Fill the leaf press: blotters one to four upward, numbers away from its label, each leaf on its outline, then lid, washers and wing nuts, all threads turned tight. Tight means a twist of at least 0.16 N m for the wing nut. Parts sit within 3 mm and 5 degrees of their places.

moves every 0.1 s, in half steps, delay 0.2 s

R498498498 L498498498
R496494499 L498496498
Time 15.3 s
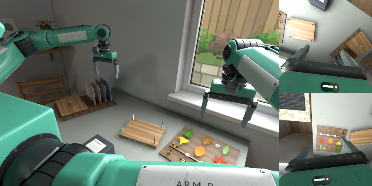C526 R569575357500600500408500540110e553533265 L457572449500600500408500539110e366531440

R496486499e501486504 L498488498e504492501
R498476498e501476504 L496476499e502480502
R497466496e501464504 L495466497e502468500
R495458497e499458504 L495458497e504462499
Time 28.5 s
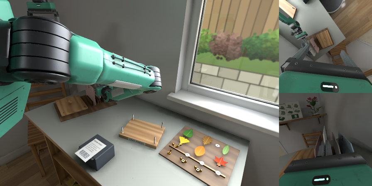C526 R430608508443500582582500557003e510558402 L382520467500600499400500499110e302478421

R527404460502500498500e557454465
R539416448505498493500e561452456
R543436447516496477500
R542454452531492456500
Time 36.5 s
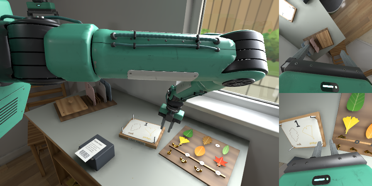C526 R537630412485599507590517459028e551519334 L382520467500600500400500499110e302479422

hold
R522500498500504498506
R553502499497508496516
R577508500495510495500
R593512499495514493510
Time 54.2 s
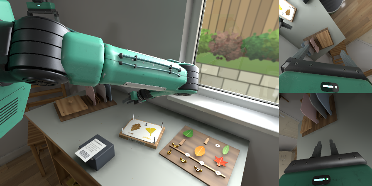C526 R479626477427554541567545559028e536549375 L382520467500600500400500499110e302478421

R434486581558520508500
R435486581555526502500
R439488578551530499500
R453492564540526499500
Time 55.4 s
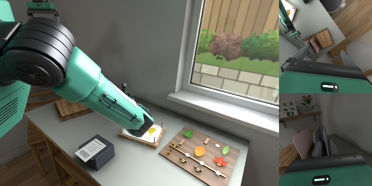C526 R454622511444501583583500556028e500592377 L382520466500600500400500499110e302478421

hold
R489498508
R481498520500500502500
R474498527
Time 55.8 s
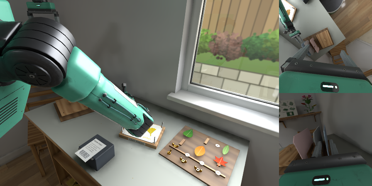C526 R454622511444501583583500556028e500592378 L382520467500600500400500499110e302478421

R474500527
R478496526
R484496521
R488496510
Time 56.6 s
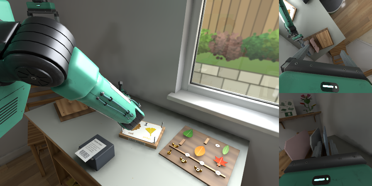C526 R447622520444501583583500556028e491591387 L382520467500600500400500499110e302478421

hold
hold
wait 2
R499470496
R504444491e540478497
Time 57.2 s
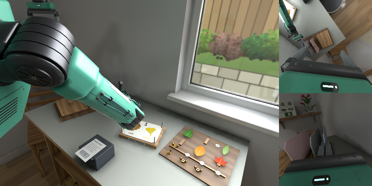C526 R447622520444501583583500556003e491591387 L382520467500600500400500499110e302478421

R527434469e567472478
R551438444e579476453
R566452429e578480439
R572466426498498500500e574478436
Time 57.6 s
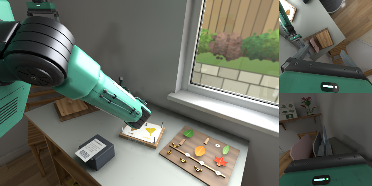C526 R450613517444501583583500556003e500588384 L382520467500600499400500499110e302478421

R571480424485496505500e585452444
R571486424468496512500
R571490424452496515500
R571494420440496517500
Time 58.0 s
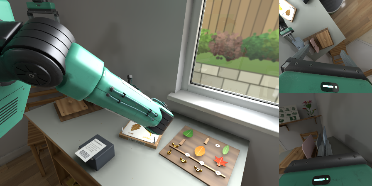C526 R465606501443505582582505557003e520581369 L382520466500600500400500499110e302478421

R574498417436500518500
R576502417434502516500
R576504417434504516500
R578506415434504516500
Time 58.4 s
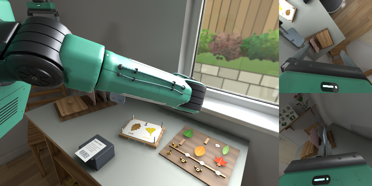C526 R481604485440529574579538549003e540552362 L382520467500600500400500499110e302478421

R576508415437502522500
R574510415442500529500
R570512416451498542500
R569510420461500552500
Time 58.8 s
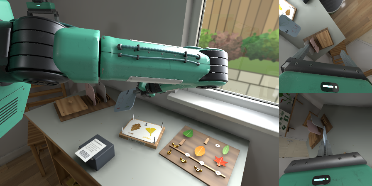C526 R498605466435552556572567521003e547530355 L382520467500600500400500499110e302478421

R567514423465502553500
R568520425471504550500
R564534429483502531500
R560546436494500511500
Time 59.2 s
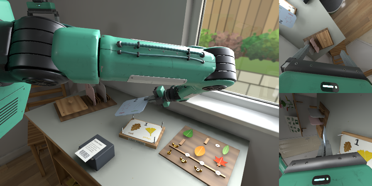C526 R513609448418541541542590495003e548530351 L382520467500600500400500499110e302479422

R546544449498500502500
R530536464
R515520481e494510513
hold
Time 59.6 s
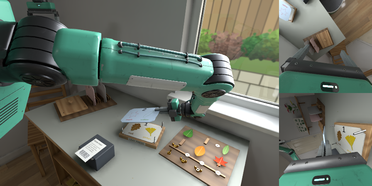C526 R526618434413531539528595487003e548535351 L382520467500600500400500499110e302479421

hold
hold
hold
hold
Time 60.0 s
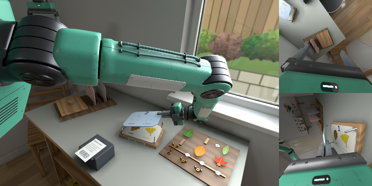C526 R529621432414531539529595487003e547536352 L382520467500600500400500499110e302478422

R498518498
R496538499
R496538499
R498530500
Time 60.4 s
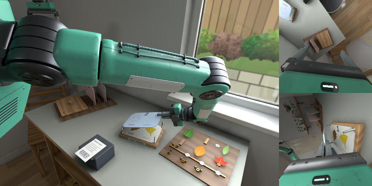C526 R528624432413531539529595487003e547537353 L382520466500600500400500499110e302478422

R498524498
R495518497
R497508496
R498502498500502500525
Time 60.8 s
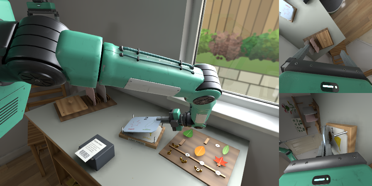C526 R528631432413531539529595487003e544543357 L382520467500600500400500499110e302478422

hold
hold
hold
R498498498500500498500
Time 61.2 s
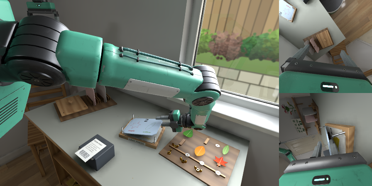C526 R528632432414531540529595487028e544545357 L382520467500600500400500499110e302478422

R498506498496500487500
R497514496489500476500
R497520496486498470500
R500522498486500468500
R500522498486500468500
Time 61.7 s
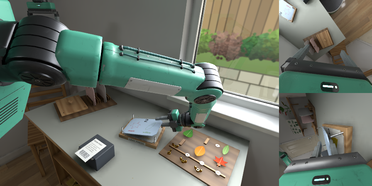C526 R528634432417541538537591483028e545541356 L382520467500600500400500499110e302478422

R501520496486500470500
R507514493492500477500
R517506491496500487500
R520504488
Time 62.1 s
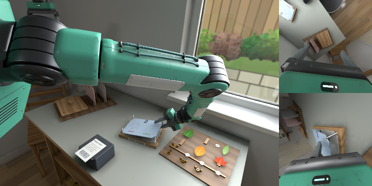C526 R529639432429563533557578474028e547536354 L382520467500600500400500499110e302478422

R520502488
R521498484500500498500
R520490478496500491500
R514482465487500472500
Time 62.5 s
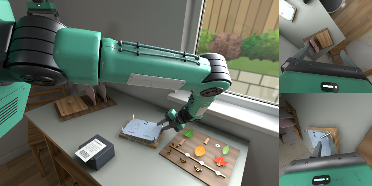C526 R533641430433567531561574472028e547535354 L382520467500600500400500499110e302478422

R506472452480500457500
R501468449479500451500
R499468451479498451500
R502470455480498455500
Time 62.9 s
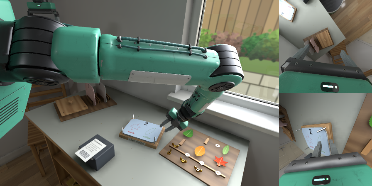C526 R536638423447581524574558466028e550527346 L382520467500600500400500499110e302478422

R505474460482500459500
R504480469486500468500
R503488483493500483500
hold
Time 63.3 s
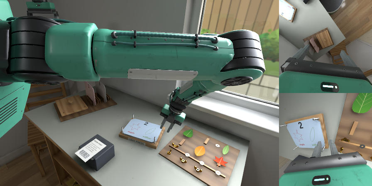C526 R537631414477597511588525460028e551519335 L382520467500600500400500499110e302478422

hold
hold
hold
R520500486500504498506
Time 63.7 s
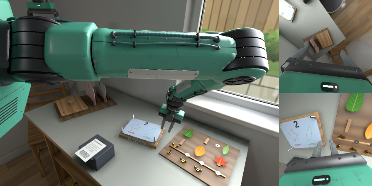C526 R537630412485599508590517459028e551518334 L382520467500600500400500499110e302478422

R544502474497508496515
R568504459497510496500
R583508452495512495510
R588512449495512493500
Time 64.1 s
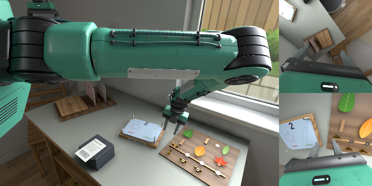C526 R544631408486599507588515456043e551518333 L382520467500600500400500499110e302478422

R586512450497512492510
R586512450497512492500
R586512450495514493506e499506496 Le507502503
R586514450495514493500
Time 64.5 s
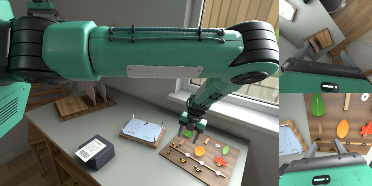C526 R563634397491600505584510447063e551515329 L382520467500600500400500499110e302478422

R589512451497512492500
R586512450497512492500
R583508452497512492500
R568504461499510494500
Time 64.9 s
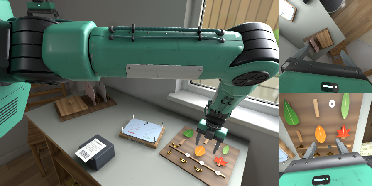C526 R583637386496600502579504439069e551516328 L382520467500600500400500499110e302479422

R548502471499508496500
R523498484
hold
R497498496500500498500
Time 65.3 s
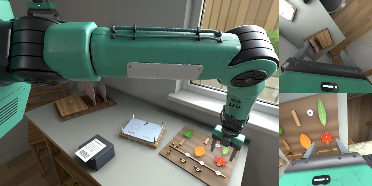C526 R597638379500600501575501433069e551517330 L382520467500600500400500499110e302479422

R498498498
hold
hold
R498514498
R497530496
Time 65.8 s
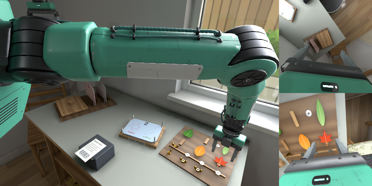C526 R597639379501600501575500433069e551517331 L382520467500600500400500499110e302479422

R498534498
R498526498
R498522498
R498518498
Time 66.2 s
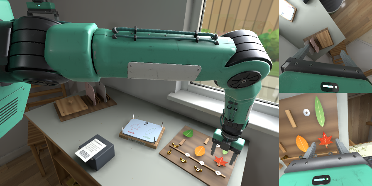C526 R597644378500600501575500434069e551520335 L382520467500600500400500499110e302479422

R498508498
hold
hold
R498498498500500500497
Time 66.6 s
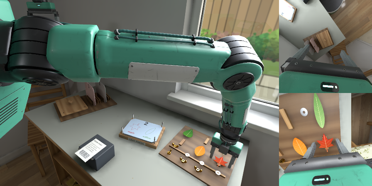C526 R597648379500600501575500433069e551523338 L382520467500600500400500499110e302479422

R498498498500500500496
hold
R498496498500500500497
hold
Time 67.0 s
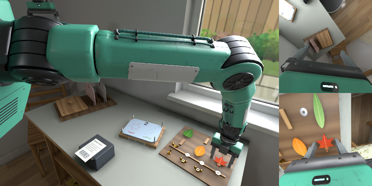C526 R597648378500600500575500433065e551523338 L382520467500600500400500499110e302479422

R498496498500500500497
hold
R498498498500500498497
hold
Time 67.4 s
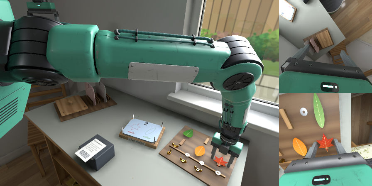C526 R597648378500600500575500433059e551523338 L382520467500600500400500499110e302479422

R498498498500500500497
hold
hold
R498498498502500500496
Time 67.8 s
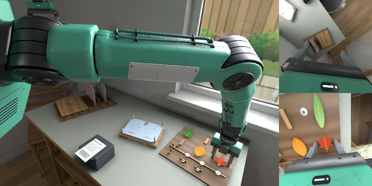C526 R597648378501600500575499434056e551523338 L382520467500600500400500499110e302479422

R498498498502500500509
hold
hold
hold
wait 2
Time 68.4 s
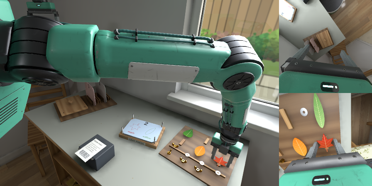C526 R597648379501600501575500433056e551523338 L382520467500600500400500499110e302479422

hold
R490472502500490500500
R477448510500476500500
R450446525500452500500
R422456541500428500500
R407466549500418500500
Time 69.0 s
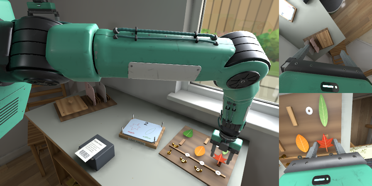C526 R595643380501600501580500440056e551519333 L383520467500600499400500499110e302479422

R406474552500416500500
R404480552500414502500
R403482550500414502500
R403482550500414500500
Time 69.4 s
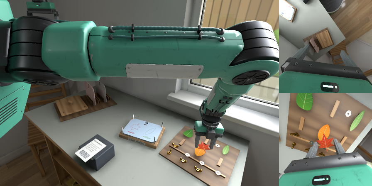C526 R576636390501600500600499495056e551515329 L382520467500600500400500499110e302479422

R404484552500416500500
R404486552500416500500
R403488550500416500500
R403492550500416500500
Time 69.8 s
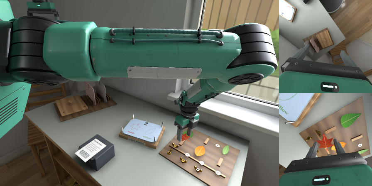C526 R556633402501600500582499558056e551517332 L382520467500600500400500499110e302479422

R404494552500416500500
R404496552500416502500e493524562 Le507502503
R402498553500414502500
R402500554502412500500
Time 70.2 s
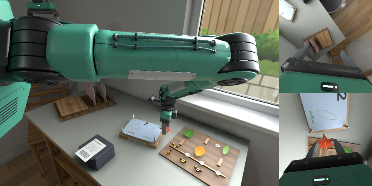C526 R535631414501600500530499596056e551522340 L382520467500600500400500499110e302478422

R403508550500414498500
R405514550500416500500
R411520547500422500500
R431522535500438500500
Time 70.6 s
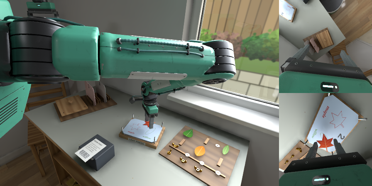C526 R514632427501600501465500594056e548527356 L382520467500600500400500499110e302478422

R453518523500456500500
R477508510502476502500
R492500501
R499498496500500500500
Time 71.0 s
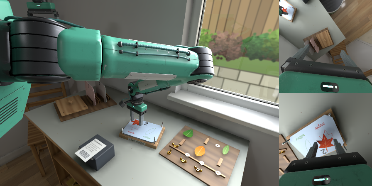C526 R499637436501600500425500567056e543533370 L382520467500600500400500499110e302478422

hold
hold
hold
hold
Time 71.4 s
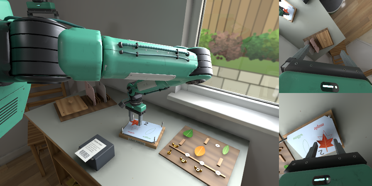C526 R498638436500600501423500564056e542534370 L382520466500600500400500499110e302478421

R498512498e494502513
R499528496500502500500e491508518
R498528498
R497520496
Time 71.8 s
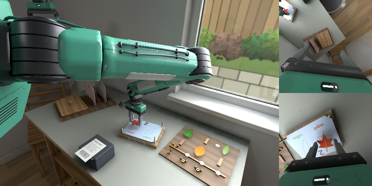C526 R498639436500600501423500564056e542534371 L382520467500600500400500499110e302478422

R498508498
R500500498502500500510
R498498498500500500509
R497498496
